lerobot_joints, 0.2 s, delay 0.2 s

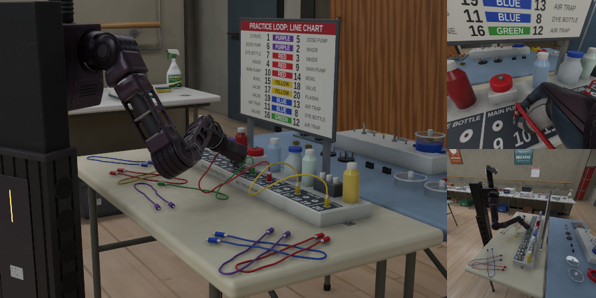R joints -7 35 -7 115 -3 -65 105, 466 -300 57, 57 28 -77, 40 -92 -4, 0, tips 11 30 104, 14 48 105, 5 38 53, -8 36 47, -18 35 43. Torso joints 647. Base. Camera -1146 -1191 526, 84 49 -22, 50 -86 0
{"j1.pos": -6.7, "j2.pos": 34.5, "j3.pos": -6.6, "j4.pos": 115.1, "j5.pos": -3.0, "j6.pos": -65.1, "j7.pos": 105.3, "grip.pos": 0, "thumb_x.pos": 10.5, "thumb_y.pos": 30.4, "thumb_z.pos": 104.4, "index_x.pos": 14.0, "index_y.pos": 47.7, "index_z.pos": 105.2, "middle_x.pos": 5.0, "middle_y.pos": 37.7, "middle_z.pos": 52.8, "ring_x.pos": -8.2, "ring_y.pos": 35.9, "ring_z.pos": 47.1, "little_x.pos": -18.4, "little_y.pos": 34.8, "little_z.pos": 42.6, "t1.pos": 647.1, "forward.pos": 0.0, "left.pos": 0.0, "turn_left.pos": 0.0}

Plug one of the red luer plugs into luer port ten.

{"j1.pos": -6.7, "j2.pos": 34.2, "j3.pos": -7.0, "j4.pos": 113.9, "j5.pos": -3.1, "j6.pos": -64.5, "j7.pos": 105.3, "grip.pos": 0, "thumb_x.pos": 16.3, "thumb_y.pos": 60.2, "thumb_z.pos": 89.5, "index_x.pos": 19.2, "index_y.pos": 19.9, "index_z.pos": 89.4, "middle_x.pos": 5.0, "middle_y.pos": 37.7, "middle_z.pos": 52.8, "ring_x.pos": -8.3, "ring_y.pos": 35.3, "ring_z.pos": 47.0, "little_x.pos": -17.8, "little_y.pos": 34.0, "little_z.pos": 43.2, "t1.pos": 646.5, "forward.pos": 0.0, "left.pos": 0.0, "turn_left.pos": 0.0}
